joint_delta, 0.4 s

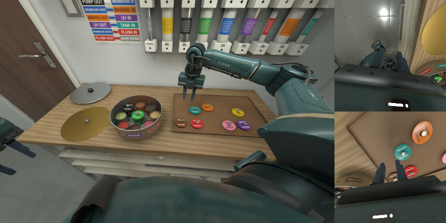R joints 83 62 -77 99 -92 97 -98, 466 -333 907, 1 0 -100, -71 -70 0, 29. L joints 130 60 -125 120 -73 82 -83, 383 265 949, -1 -1 -100, 71 -70 0, 36. Torso joints 320. Base. Head -26 44. Camera 103 -36 1252, 64 -31 -70, -44 -90 0

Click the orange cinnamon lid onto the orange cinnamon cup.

R454628503501497457416500 L500500500500499500500500 B500500500
